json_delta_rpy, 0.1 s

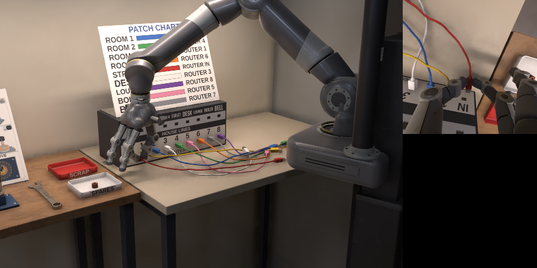R 601 294 64, 8 -2 -100, 6 100 -1, 8, tips 0 -18 175, 30 95 176, 0 14 177, -30 95 176. Base. Camera -509 1372 604, 60 -75 -29, -78 -62 0

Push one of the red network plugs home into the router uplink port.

{"arm": {"position": {"x": 6.5, "y": -1.5, "z": -1.9}, "rotation": {"roll": 0.2, "pitch": 0.1, "yaw": -0.8}, "grip": 0.00}}
